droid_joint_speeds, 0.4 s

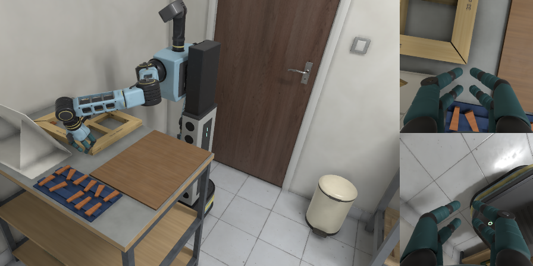R joints 22 32 -118 56 -161 20 130, 149 -281 373, 0 0 -100, -83 56 0, 20, tips 19 -18 131, 19 18 131, -19 18 131, -19 -18 131. L joints 79 137 -89 88 -67 95 140, 85 623 919, 7 -32 -95, -99 -16 -2, 11, tips 19 13 131, 19 -14 131, -19 -14 131, -19 13 131. Torso joints 633. Base. Camera -755 1266 1634, 38 -76 -53, -87 -49 8

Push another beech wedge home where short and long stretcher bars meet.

[0.00, 0.01, 0.00, 0.01, 0.00, 0.00, 0.00, 0.82, 0.000, 0.000, 0.000, 0.000, 0.000, 0.000, 0.000, 0.000, 0.000, 0.000, 0.000, 0.000, 0.03, -0.47, -0.14, -1.14, 0.10, 0.01, 0.01, 0.90, 0.000, 0.000, 0.000, 0.000, 0.000, 0.000, 0.000, 0.000, 0.000, 0.000, 0.000, 0.000, -0.001, 0.000, 0.000, 0.000]
